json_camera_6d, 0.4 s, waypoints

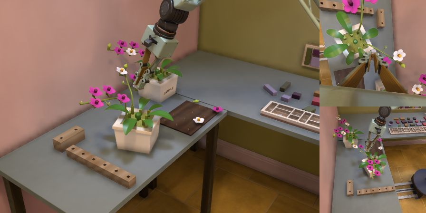R -82 -105 1592, -40 75 52, -59 -65 48, 11. Camera 921, 1 -87 -49
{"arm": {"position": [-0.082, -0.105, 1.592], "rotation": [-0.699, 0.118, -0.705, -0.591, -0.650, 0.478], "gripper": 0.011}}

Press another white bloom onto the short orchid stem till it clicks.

{"arm": {"position": [-0.083, -0.101, 1.594], "rotation": [-0.701, 0.123, -0.702, -0.594, -0.646, 0.480], "gripper": 0.026}}
